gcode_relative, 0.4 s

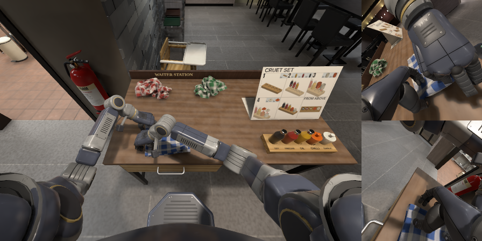R 374 173 829, 0 0 -100, 8 100 0, 41, tips 15 19 125, 24 75 125, 6 75 125, -10 40 66, -22 40 58. L 482 173 828, 0 1 -100, -7 100 1, 41, tips 15 -18 124, 23 -75 125, 6 -75 125, -10 -40 65, -21 -39 59. Base. Head 0 54. Camera 106 1 1452, 58 0 -81, 0 -100 0

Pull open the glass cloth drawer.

T1 G91 G1 X-0.1 Y-0.6 Z11.3 A0.0 B0.0 C0.0 S40.2
T2 G91 G1 X0.1 Y0.1 Z11.0 A0.0 B0.0 C0.0 S40.9
